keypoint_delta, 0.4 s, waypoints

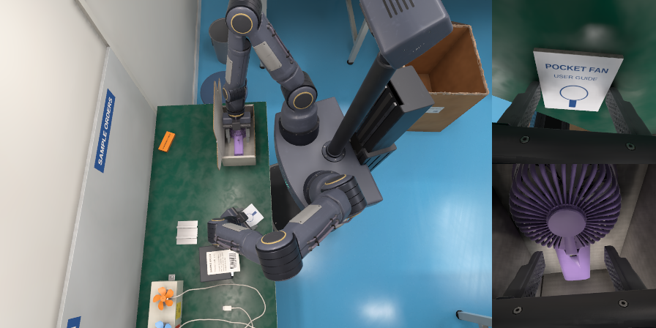R -86 1119 521, 1 88 -47, 100 0 2, 68. L -50 1145 192, 38 87 32, -64 0 77, 75. Base. Camera 1960, -5 94 34, 100 5 0

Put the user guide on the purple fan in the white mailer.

R505434499499498497499503505 L501485501502499496498499504 B500500500
